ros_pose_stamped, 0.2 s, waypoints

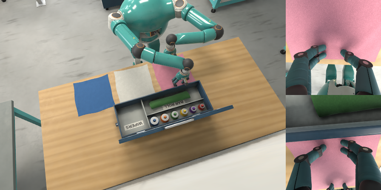R 568 90 20, 0 -5 -100, 0 -100 5, 36, tips 0 -27 146, 12 26 147, -12 26 147. L 370 79 19, 2 3 -100, -1 -100 -3, 36, tips 0 27 146, 12 -26 147, -12 -26 147. Base. Camera 1064 -298 1180, -38 9 -92, 27 96 -2
right_pose: {position: {x: 0.5678, y: 0.0898, z: 0.0195}, orientation: {x: 1.000, y: -0.001, z: 0.000, w: 0.024}}
right_gripper: {position: 0.0361}
right_thumb: {thumb_x: 0.0000, thumb_y: -0.0271, thumb_z: 0.1459}
right_index: {index_x: 0.0115, index_y: 0.0260, index_z: 0.1471}
right_middle: {middle_x: -0.0115, middle_y: 0.0261, middle_z: 0.1470}
left_pose: {position: {x: 0.3701, y: 0.0789, z: 0.0190}, orientation: {x: -1.000, y: 0.004, z: -0.008, w: 0.017}}
left_gripper: {position: 0.0361}
left_thumb: {thumb_x: 0.0000, thumb_y: 0.0272, thumb_z: 0.1458}
left_index: {index_x: 0.0115, index_y: -0.0263, index_z: 0.1466}
left_middle: {middle_x: -0.0115, middle_y: -0.0259, middle_z: 0.1466}
base: {forward: 0.0000, left: 0.0000, turn_left: 0.000}

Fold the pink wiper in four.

right_pose: {position: {x: 0.5677, y: 0.0898, z: 0.0162}, orientation: {x: 1.000, y: -0.001, z: 0.001, w: 0.024}}
right_gripper: {position: 0.0359}
right_thumb: {thumb_x: 0.0000, thumb_y: -0.0271, thumb_z: 0.1460}
right_index: {index_x: 0.0115, index_y: 0.0257, index_z: 0.1471}
right_middle: {middle_x: -0.0115, middle_y: 0.0267, middle_z: 0.1464}
left_pose: {position: {x: 0.3701, y: 0.0789, z: 0.0160}, orientation: {x: -1.000, y: 0.004, z: -0.008, w: 0.017}}
left_gripper: {position: 0.0355}
left_thumb: {thumb_x: 0.0000, thumb_y: 0.0271, thumb_z: 0.1459}
left_index: {index_x: 0.0115, index_y: -0.0262, index_z: 0.1467}
left_middle: {middle_x: -0.0115, middle_y: -0.0264, middle_z: 0.1466}
base: {forward: 0.0003, left: -0.0001, turn_left: 0.000}
